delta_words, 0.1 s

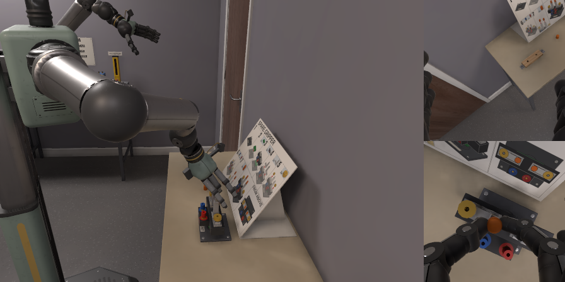R 24 511 765, 40 89 21, 58 -7 -81, 8, tips 0 -14 143, 23 78 145, 0 12 146, -23 77 145. L -296 130 1353, 80 57 -20, -47 38 -80, 126, tips 0 76 145, 23 -74 147, 0 -74 147, -23 -74 147. Camera 657, 1 41 91, 100 -3 0

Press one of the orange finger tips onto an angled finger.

R up 2 tipaway 0 close 8t500533479i500501500m500452460r500500499 L right 0 tipaway 0
